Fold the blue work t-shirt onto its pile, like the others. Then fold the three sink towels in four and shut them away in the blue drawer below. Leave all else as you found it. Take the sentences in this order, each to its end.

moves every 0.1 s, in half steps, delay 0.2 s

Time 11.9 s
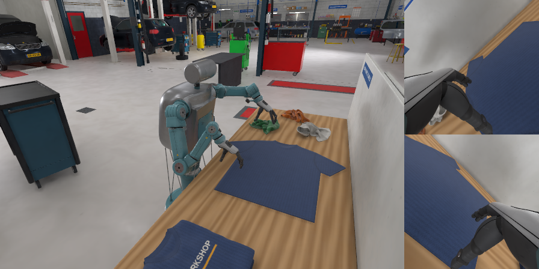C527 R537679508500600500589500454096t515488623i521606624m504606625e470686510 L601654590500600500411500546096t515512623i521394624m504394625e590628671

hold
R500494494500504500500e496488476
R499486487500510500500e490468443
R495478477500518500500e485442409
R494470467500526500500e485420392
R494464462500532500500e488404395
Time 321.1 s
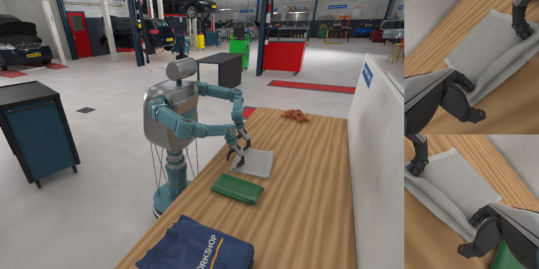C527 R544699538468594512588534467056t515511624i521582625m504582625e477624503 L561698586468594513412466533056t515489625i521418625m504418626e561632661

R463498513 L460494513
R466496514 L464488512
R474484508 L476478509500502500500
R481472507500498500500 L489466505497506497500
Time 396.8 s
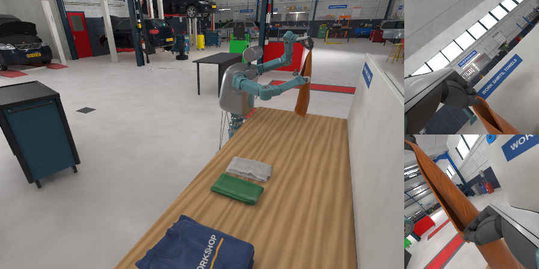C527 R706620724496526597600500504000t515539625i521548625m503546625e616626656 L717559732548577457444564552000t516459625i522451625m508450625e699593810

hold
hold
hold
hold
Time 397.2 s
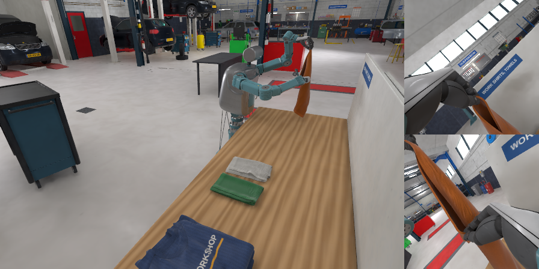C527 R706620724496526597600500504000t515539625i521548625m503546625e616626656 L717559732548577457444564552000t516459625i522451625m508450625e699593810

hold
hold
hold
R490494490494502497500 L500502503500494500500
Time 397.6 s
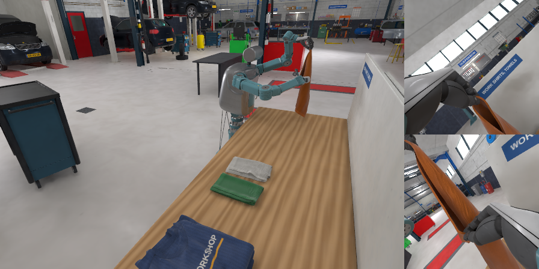C527 R706620724496526597600500504000t515539625i521548625m503546625e616626656 L717559732548577457444564552000t516459625i522451625m508450625e699593810

R481486477489506494500 L500504503500488503500
R469476466480508491500 L499506504501482504500
R463472458475510488500 L497508506503478506500
R464468457472512485500 L497510508503476506500
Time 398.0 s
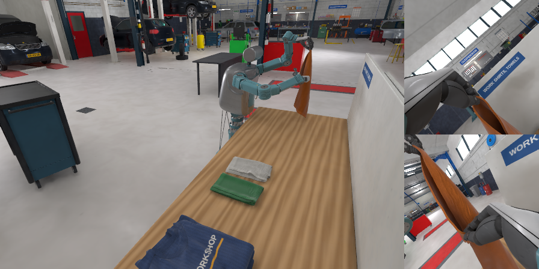C527 R702617720501534594600496501000t515539625i521548625m503546625e611622653 L718560733549578461439563548000t516459625i522451625m508450625e699592809

R467466460473512487500e448452478 L498510507503476506500
R472464463472514488500 L500510506504476504500
R478464466473516490500 L498510507504474504500
R481464469473518492500 L497512506503474506500e486478488
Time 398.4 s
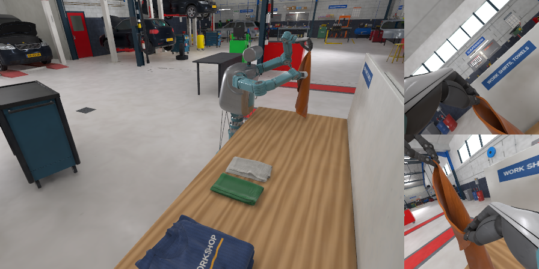C527 R696611711514551585599486493000t514539625i521548625m503546625e600613648 L717562735552580471429560538000t516459625i522451625m508450625e697589806

R482462470473518492500 L499514504503476509500e485472495
R482460473473518492500 L497512506501476507500e483468500
R485462476473518492500 L497512506501476507500e483470500
R486462477473518492500 L497512506501476507500e482470498
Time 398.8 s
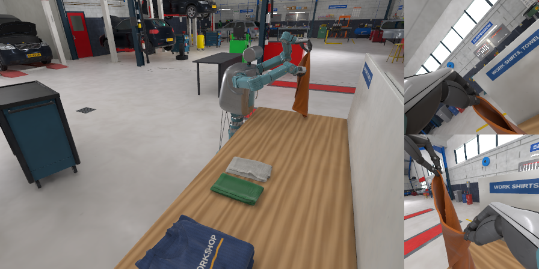C527 R692604704527565571596478483000t514540625i521548625m503546625e593604647 L717565736553583482421555525000t516459625i522451625m508450625e694584805

R489462480473518492500 L499514504501476507500e482474495
R490462481472518494500 L499514504501476507500e479470498
R492460483473520495500 L499514504501476507500e473460501
R493460484475522497500 L499512504501476507500e469458502
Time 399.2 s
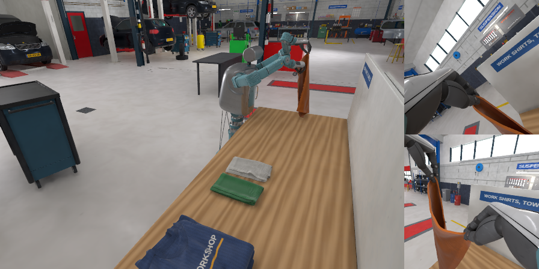C527 R690596698540576552592468476000t514540624i521548625m503546625e588596648 L717569738551586492415551511000t516459625i522451625m508450625e690578804

R495460486475522497500 L497512503501476507500e468464495
R496460487475522497500 L499514501501476507500e468468492
R497460486476522498500 L500512503500476506500e468470490
R497460489476522498500 L500510503499476504500e466474485
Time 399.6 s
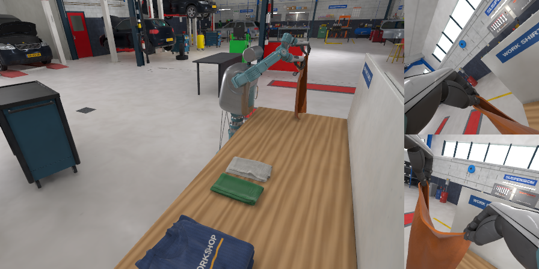C527 R689588694548582531586461468000t514540624i521548625m503546625e588587651 L716572739547588502412547496000t516458625i522451625m508450625e683570803

R500460489476522498500 L500512503499476504500e468478481
R503462492477522500500 L500510500499478504500e469482480
R503466494479520498500 L500508500499480504500e472486480
R501474496484516498500 L501506501500484503500e479490484
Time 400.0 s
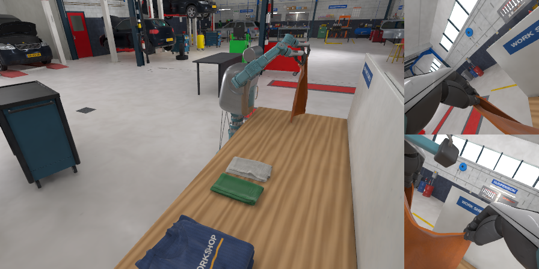C527 R690579691552585508580454462000t514540624i521548625m503546625e590579657 L716574739543590509412544480000t516458625i522451625m508450625e676565800

R501482496489510500500 L500504500500488503500
R501492499
R500498500497502500500
hold
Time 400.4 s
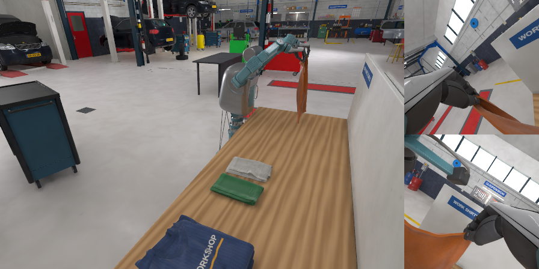C527 R690575690553585497577451460000t514540624i521548625m503546625e591575660 L716575740540591512414542472000t516458625i522450625m508450625e673564797

hold
hold
hold
hold
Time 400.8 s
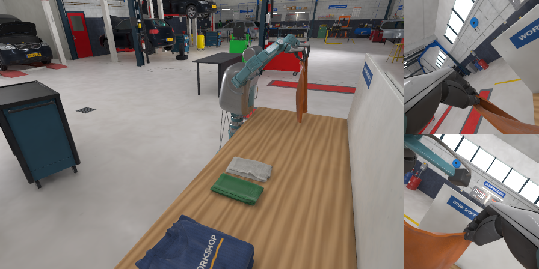C527 R690575690553585496577450460000t514540624i521548625m503546625e591575660 L716575740540591512414542472000t516458625i522450625m508450625e673564797

hold
hold
hold
hold
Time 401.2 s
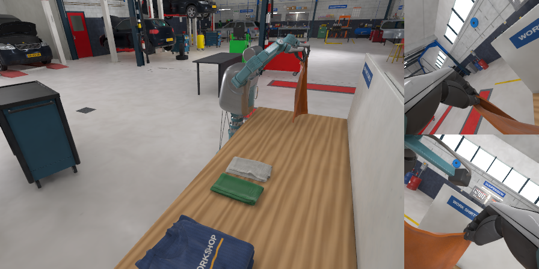C527 R690575690553585496577450460000t514540624i521548625m503546625e591575660 L716575740540591512414542473000t516458625i522450625m508450625e673564797

hold
hold
hold
hold
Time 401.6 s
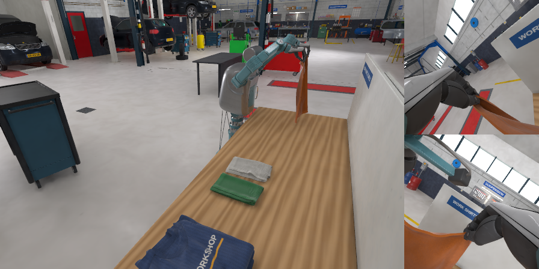C527 R690575690553585496577450460000t514540624i521548625m503546625e591575660 L716575740540591512414542473000t516458625i522450625m508450625e673564797

hold
B499497500
B497491500
B494484500
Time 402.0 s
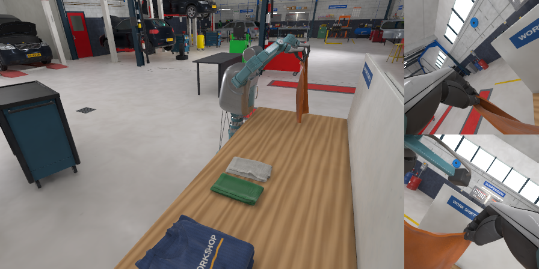C527 R690575690553585496577450460000t514540624i521548625m503546625e591575659 L716575740540591512413542472000t516458625i522450625m508450625e673564796

B491477500
B489471500
R499498499 B487465499
B485459499
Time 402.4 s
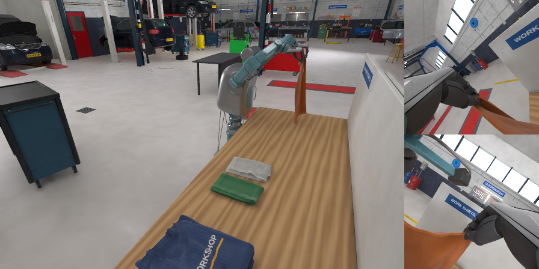C527 R682575683553585496577450460000t514540624i521548625m503546625e583575653 L708575733540591512413542472000t516458625i522450625m508450625e665564790

B483454500
B481450500
B480446499
B479442499
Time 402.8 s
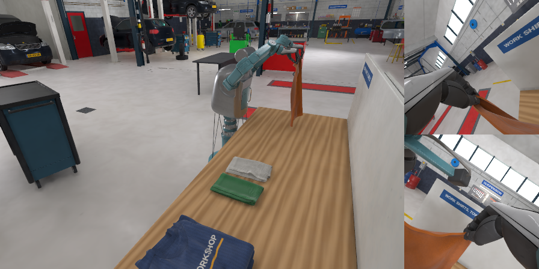C527 R666575668553585496577450460000t514540624i521548625m503546625e567575638 L692575718540591512413542473000t516458625i522450625m508450625e649564775

B477439500
B476437500
B476436499
B476436499
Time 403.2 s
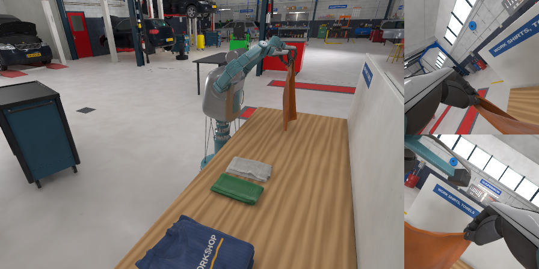C527 R644575649553585496577450460000t514540624i521548625m503546625e545575619 L670575698540591512413542473000t516458625i522450625m508450625e628564756

B476435500
B476435500
B477437499
B477439499
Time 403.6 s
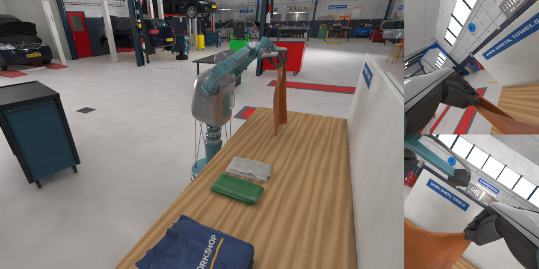C527 R621575628553585496577450459000t514540624i521548625m503546625e522575598 L647575678540591512413542473000t516458625i522450625m508450625e604564735

B478442500
B480445500
B481449499
B483454499
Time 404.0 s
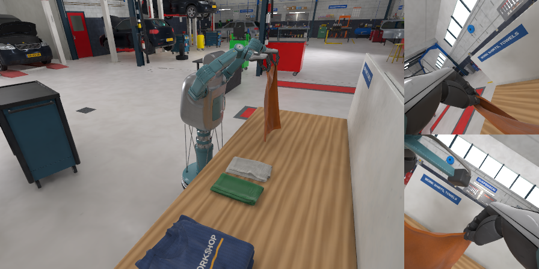C527 R599575609553585496577450459000t514540624i521548625m503546625e501575579 L625575659540591512413542473000t516458625i522450625m508450625e583564716

B485459500
B487464500
B488470500
B491476500
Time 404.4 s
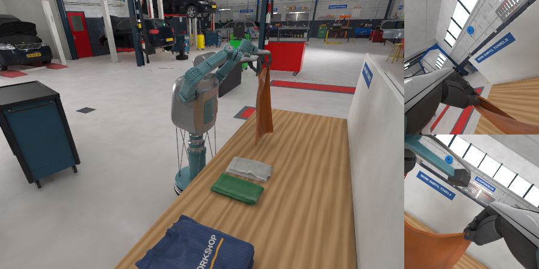C527 R584575595553585496577450459000t514540624i521548625m503547625e485575566 L610575645540591512413542473000t516458625i522450625m508450625e568564702

B494483500
B496490500
B498496500
hold
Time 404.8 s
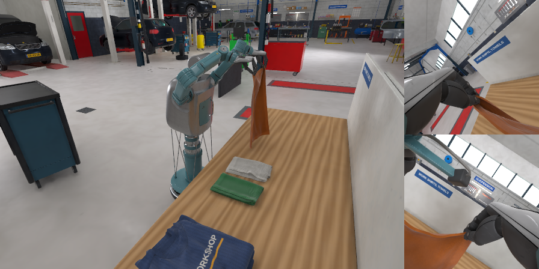C527 R577575589553585496577450459000t514540624i521548625m503547625e479575560 L604575639540591512413542473000t516458625i522450625m508450625e561564696

hold
hold
hold
hold
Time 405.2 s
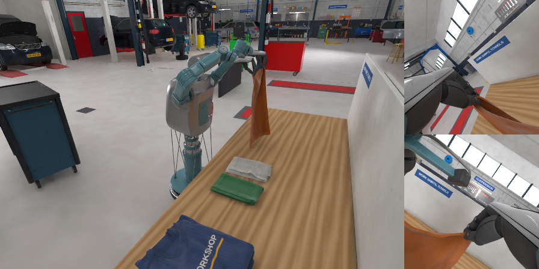C527 R577575590553585496577450459000t514540624i521548625m503547625e479575560 L604575639540591512413542473000t516458625i522450625m508450625e561564696

hold
hold
hold
hold
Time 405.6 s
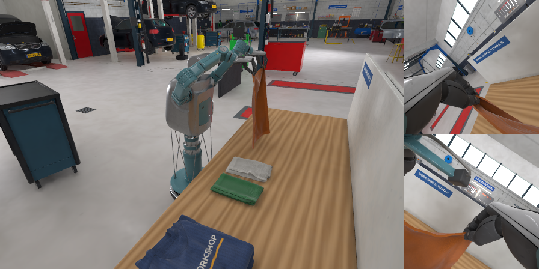C527 R577575590553585496577450459000t514540624i521548625m503547625e479575560 L604575639540591512413542473000t516458625i522450625m508450625e561564696

hold
hold
hold
hold
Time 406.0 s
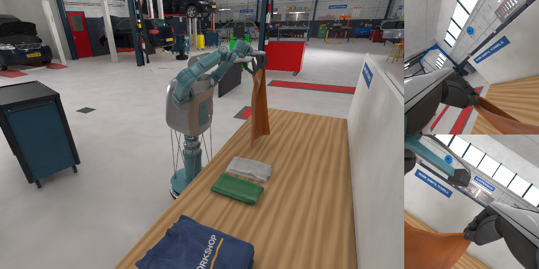C527 R577575590553585496577450459000t514540624i521548625m503547625e479575560 L604575639540591512413542473000t516458625i522450625m508450625e561564696

hold
hold
hold
hold
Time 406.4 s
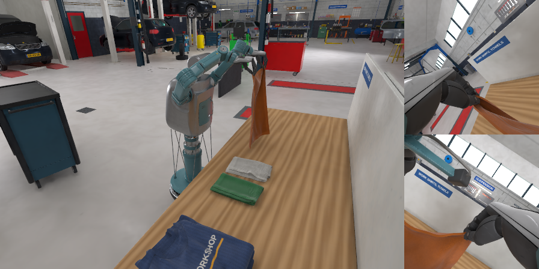C527 R577575590553585496577450459000t514540624i521548625m503547625e479575560 L604575639540591512413542473000t516458625i522450625m508450625e561564696

hold
hold
hold
hold
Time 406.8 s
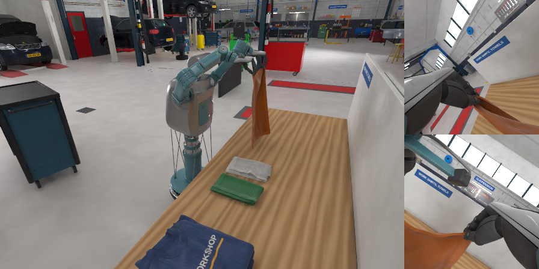C527 R577575590553585496577450459000t514540624i521548625m503547625e479575560 L604575639540591512413542473000t516458625i522450625m508450625e561564696

hold
hold
hold
hold
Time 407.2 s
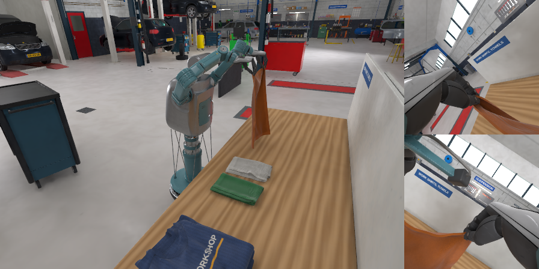C527 R577575590553585496577450459000t514540624i521548625m503547625e479575560 L604575639540591512413542473000t516458625i522450625m508450625e561564696

hold
hold
hold
hold
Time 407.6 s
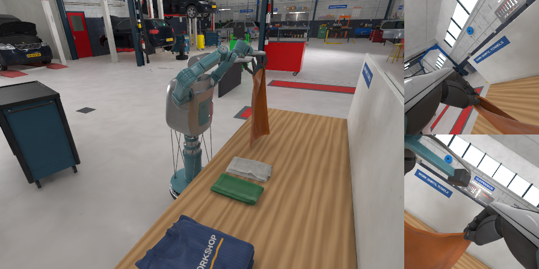C527 R577575590553585496577450459000t514540624i521548625m503547625e479575560 L604575639540591512413542473000t516458625i522450625m508450625e561564696

R491500503 L491500506500502500500
R483500508500500503500 L483500511500504500500e495486521
R471500514499502504500 L471498516500506503500e491480531
R463500519500502506500 L463500522500508503500e492478538
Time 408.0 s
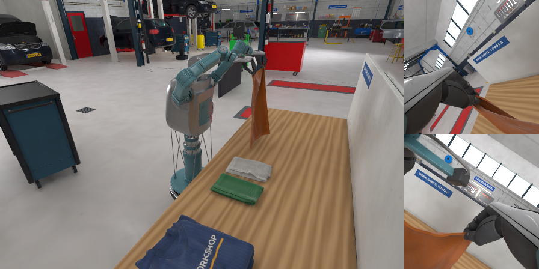C527 R576575590552585496577451459000t514540624i521548625m503547625e478575560 L602575640541591511413542475000t516458625i522450625m508450625e561563698

R456502520501502507500 L457502525499510504500e494480542
R453502520500500508500 L454502527499510504500e494480545
R452502522500500508500 L453502529500510506500e494482542
R452502522500502508500 L453502529500510506500e494484539
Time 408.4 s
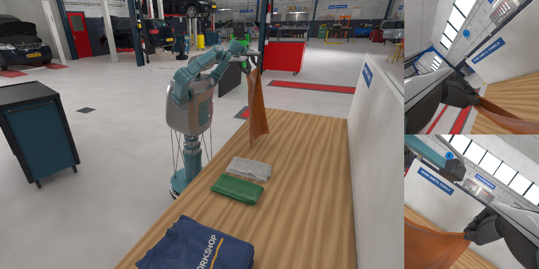C527 R567576594548587495579454459000t514540624i521548625m503547625e474573560 L594576645539592508410540481000t516458625i522450625m508450625e560558707

R453506523501502510500 L454504527498510507500e492488538
R453504523501502510500e491496503 L456506526498510507500e494490537
R454504522501502510500e499502499 L453506526500510506500e494492534
R454506522501500510500 L453506526500510506500e492492532
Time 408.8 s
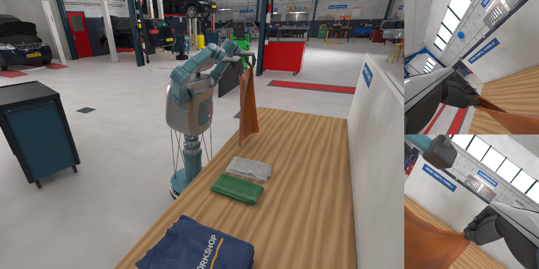C527 R556577599543590495581459458000t514540624i521548625m503546625e470571561 L584576651536593504408536487000t516458625i522450625m508450625e558555716

R452508522501500510500 L453506526500510508500e494492534
R449510525500502511500 L451510527500510508500e495494532
R447514526500502511500 L449514530500512508500e498498532
R449518527501502513500 L450518532500512508500e499500531
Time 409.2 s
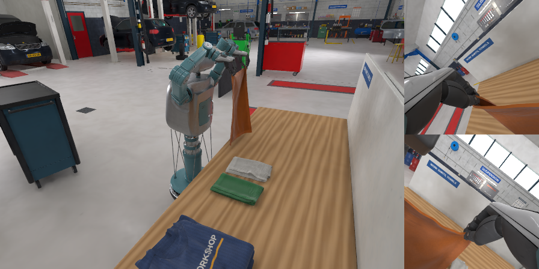C527 R546578604537593495583465457000t514540624i521548625m503546625e468570561 L573578657532595501406532494000t516458625i522450625m508450625e557554722

R451518525503502511500 L451520527500512508500e499500528
R453520523503502511500 L453520526500510508500e498500524
R456526520501500510500 L457524525501508510500
R463528519501500510500 L464528521503506509500
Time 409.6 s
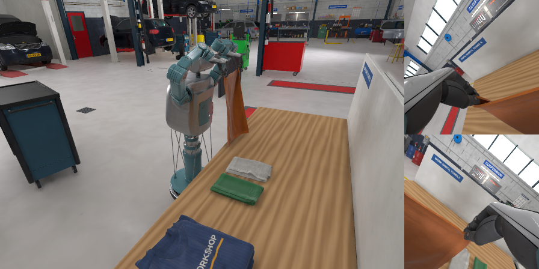C527 R535583609529596496585472455000t514540624i521548625m503546625e465569563 L562582663527596499404527502000t516458625i522451625m508450625e557554729

R471532514503500509500 L474532517501504507500
R479538510503500509500 L481538512501502507500
R484550507504500507500 L484550510500500508500
R487560504504500507500 L487560507500500508500
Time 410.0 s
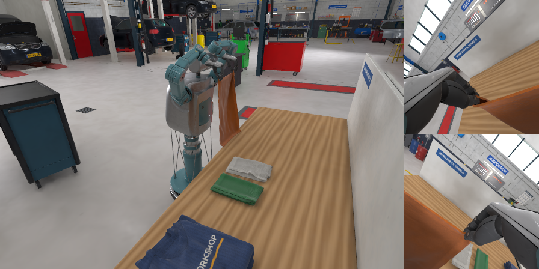C527 R528590613524597497586478455000t514540624i521548625m503546625e463569562 L556589667522597498403522506000t516458625i522451625m508450625e558554731

R490560504503500506500 L491560506501500507500
R494550503501500504500 L496550504
R501532499e516514490 L501532501
R510516493e519514490 L510516496500498500500
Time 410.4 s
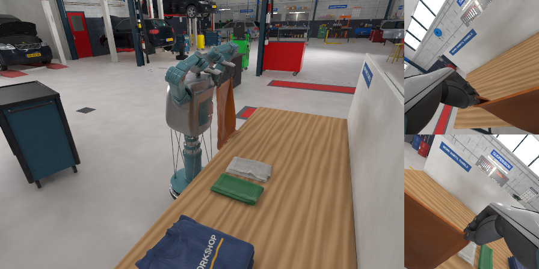C527 R526602614520598499587482455000t514540624i521548625m503546625e464572560 L554602668518598499402518506000t516458625i522450625m508450625e560556730

R526508486500500500500e519514490 L526508486500496500500
R539504479499500499500 L539504479500494497500
R550504474497500497500 L550504474500492497500
R557504470497500494500 L557504470500490494500e512508480
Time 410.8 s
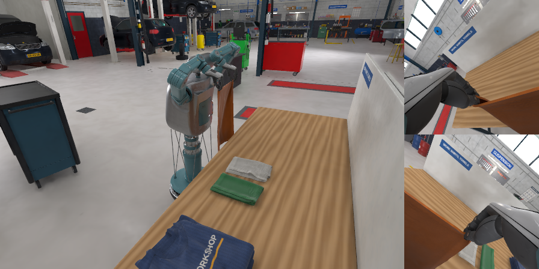C527 R531604611520598499587481455000t514540624i521548625m503546625e468575558 L559604665519598499402519503000t516458625i522450625m508450625e563557728

R561502469 L561502469500490494500e510508479
R560500467497500494500 L561500469500490494500e512510478
R557500470497500494500 L559502469500490494500e510510476
R554502473497500494500 L556502471499490493500
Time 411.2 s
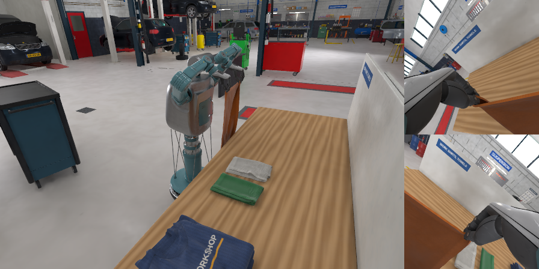C527 R543605605523597498587478455000t514540624i521548625m503546625e472579556 L571604659522598501403522496000t516458625i522450625m508450625e565559724

R550500474497500494500 L550500474499492493500
R549500475496500493500 L549500475500494494500
R547500477496500493500 L547498474500492494500
R547500474497500494500 L547500474500492492500
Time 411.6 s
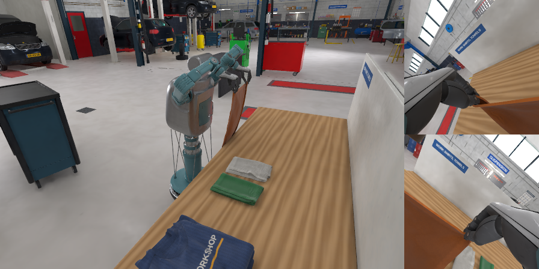C527 R554605599527596495586474456000t514540624i521548625m503546625e476582555 L582605653526597503404526490000t516458625i522450625m508450625e567561719

R547500474497500494500e511504500 L547500474500494492500
R547500477496500493500 L547502474500494492500e493498476
R547500477496500493500 L547500477500492492500e483490474
R546500475497500491500 L546498475500494492500e488496473
